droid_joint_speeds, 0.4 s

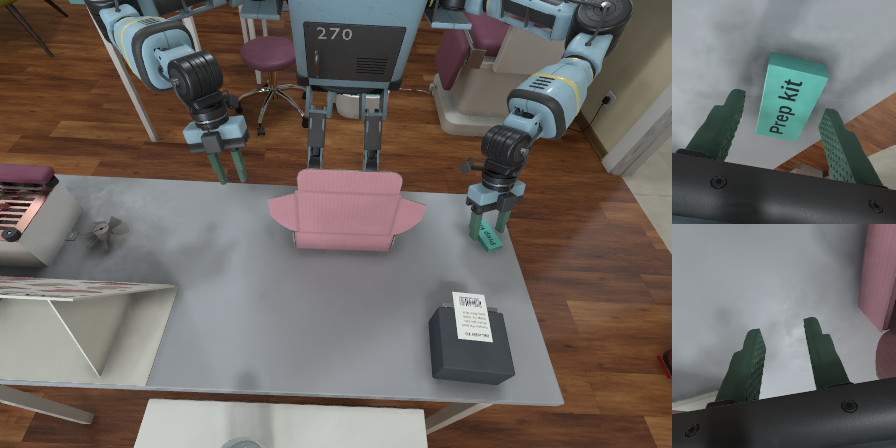R joints 109 56 -85 108 81 -73 50, 537 -254 146, 25 18 -95, -6 98 17, 33. L joints 123 48 -123 97 69 -56 79, 574 327 44, 32 11 -94, -35 94 -1, 62. Torso joints 416. Base. Camera 1061 -42 693, -60 2 -80, -3 100 4

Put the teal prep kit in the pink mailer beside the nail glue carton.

[-0.01, 0.00, -0.01, -0.01, 0.00, 0.01, 0.00, 0.70, -0.06, -0.02, 0.01, -0.05, -0.01, 0.03, -0.01, 0.45, 0.004, 0.000, 0.000, 0.000]
